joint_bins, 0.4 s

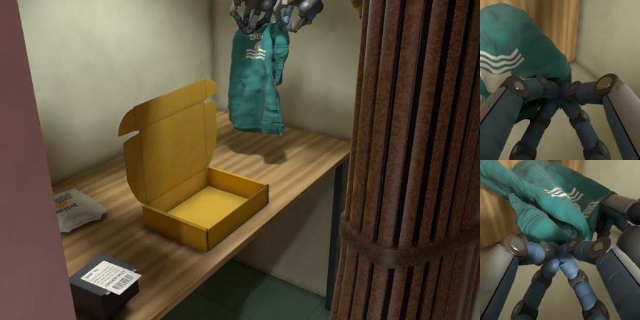R joints 36 34 -74 141 11 -116 74, 581 -51 479, 63 10 -77, 74 -39 55, 4, tips 0 -13 175, 8 -2 172, 0 11 174, -12 1 175. L joints 28 85 -96 114 51 -88 -22, 715 20 459, 53 5 -85, 28 93 23, 8, tips 0 14 175, 13 1 175, 0 -14 175, -14 1 175. Torso joints 595. Base. Camera -875 864 829, 80 -41 -43, -46 -89 -1

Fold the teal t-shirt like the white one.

132 127 128 129 129 129 125 0 128 128 128 128 128 128 128 128 128 128 128 128 125 128 128 126 128 127 128 0 128 128 128 128 128 128 128 128 128 128 128 128 128 128 128 128
